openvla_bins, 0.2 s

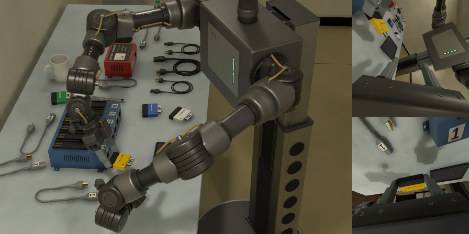R -209 131 1906, 44 82 37, 23 -51 83, 69. L -97 173 1762, 38 -48 79, 57 -56 -60, 62. Base. Camera 2182, -3 -79 -61

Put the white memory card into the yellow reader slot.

131 147 133 140 137 123 137 128 128 128 128 128 128 144 128 128 128
